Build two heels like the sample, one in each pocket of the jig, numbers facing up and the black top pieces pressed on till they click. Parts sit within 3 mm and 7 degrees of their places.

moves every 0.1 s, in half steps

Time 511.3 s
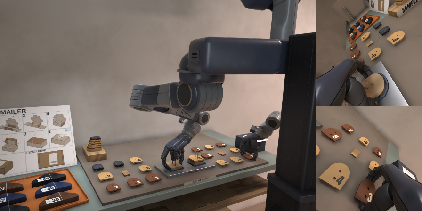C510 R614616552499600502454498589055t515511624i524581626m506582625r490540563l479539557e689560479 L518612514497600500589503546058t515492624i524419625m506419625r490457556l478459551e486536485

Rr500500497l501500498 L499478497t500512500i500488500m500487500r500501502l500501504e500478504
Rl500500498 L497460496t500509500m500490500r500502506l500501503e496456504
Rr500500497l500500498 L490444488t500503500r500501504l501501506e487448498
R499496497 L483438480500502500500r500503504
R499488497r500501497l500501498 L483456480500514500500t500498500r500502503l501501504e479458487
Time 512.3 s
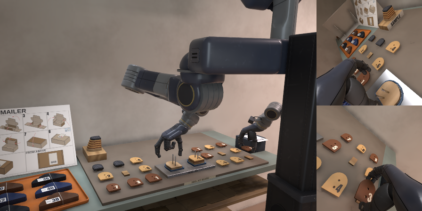C510 R610604550499600502454498589055t515511624i524581626m506581625r490542557l478541551e689556483 L513599509497600500599503517078t515500624i524407625m506407625r490461565l479461560e479517482

R411468468t502523496i498489498m500488497r499501499e455508558 L485508481500538500500r500499501e484486483
R404486468e443516561 L483510480500538500500e479490478
R403494467e434518561 L481510479500536500500e473498473
R403494467e427516560 L481512479500536500500
R403492467e419512558 L481512479500538500500
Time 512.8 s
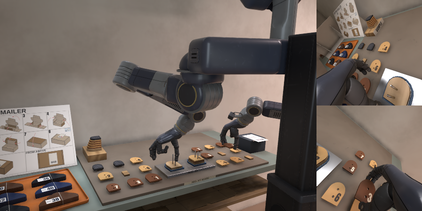C510 R584599542499600502454498589055t516511624i524581625m506581625r490542556l478542551e673559499 L508602504497600501598503481077t515500624i524407625m506407625r490460566l479461560e473515475

R404492468e415508553 L482512478500538500500
R404494468e410506549 L482510478500536500500e467504459
R407494467502502501500e407502543 L483510480500536500500e463510452
R415494468e414500533 L481512479500536500500
R428494475e426498523 L482512478500538500500e472490453
